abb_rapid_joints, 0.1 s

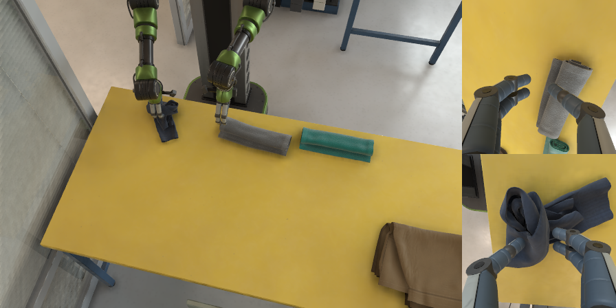R joints -16 11 62 2 -113 4, 424 -120 852, 0 0 -100, 98 21 0, 41, tips 0 -30 145, 12 28 147, -12 28 146. L joints -9 -2 95 3 -111 10, 466 161 942, 37 0 -93, -93 0 -37, 26, tips 0 22 146, 12 -20 147, -12 -21 147. Torso joints 829. Base. Camera 1323 444 2328, -45 -14 -88, -24 97 -3
T_ROB_R: MoveAbsJ [-15.7,11.4,61.9,2.5,-113.3,3.7], vmax, fine, tool0;
T_ROB_R: g_MoveTo 40.5;
T_ROB_R: Set_thumb [0.0,-29.5,145.3];
T_ROB_R: Set_index [11.5,28.0,146.8];
T_ROB_R: Set_middle [-11.5,28.2,146.5];
T_ROB_L: MoveAbsJ [-9.4,-1.6,94.9,2.9,-111.0,9.9], vmax, fine, tool0;
T_ROB_L: g_MoveTo 25.6;
T_ROB_L: Set_thumb [0.0,22.1,145.6];
T_ROB_L: Set_index [11.5,-20.4,146.8];
T_ROB_L: Set_middle [-11.5,-20.8,147.0];
Set_torso [828.6];
Set_base [0.0,0.0,0.0];

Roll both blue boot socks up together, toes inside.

T_ROB_R: MoveAbsJ [-15.7,11.5,62.0,2.4,-111.9,3.6], vmax, fine, tool0;
T_ROB_R: g_MoveTo 40.2;
T_ROB_R: Set_thumb [0.0,-29.3,145.2];
T_ROB_R: Set_index [11.5,27.9,146.9];
T_ROB_R: Set_middle [-11.5,28.0,146.5];
T_ROB_L: g_MoveTo 25.5;
T_ROB_L: Set_thumb [0.0,22.2,145.9];
T_ROB_L: Set_index [11.5,-20.7,146.9];
T_ROB_L: Set_middle [-11.5,-20.5,147.0];
Set_base [-0.1,0.0,0.0];
